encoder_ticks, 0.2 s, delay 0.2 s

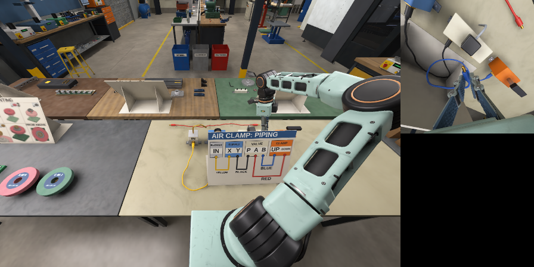R joints 55 57 64 89 -63 86 -35, 492 -221 182, -23 -24 -94, 83 -56 -6, 15. Torso joints 455. Base. Head 0 49. Camera -2 135 729, 66 0 -75, 0 -100 0
2676,2696,2777,3063,1336,3032,1644,15,455,0,0,2048,2048,2603

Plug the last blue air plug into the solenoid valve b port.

2649,2773,2694,2905,1394,3095,1743,0,455,0,0,2048,2047,2603
